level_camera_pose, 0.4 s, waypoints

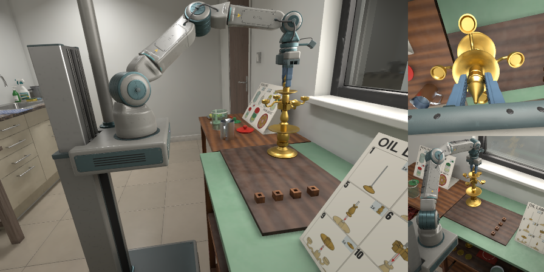R 336 96 897, 0 100 0, 1 0 -100, 28. Base. Camera 422, -2 32 95, 100 6 0
R584524474500600500501500400028 B500500500

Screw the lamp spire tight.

R584524474500600500501500400043
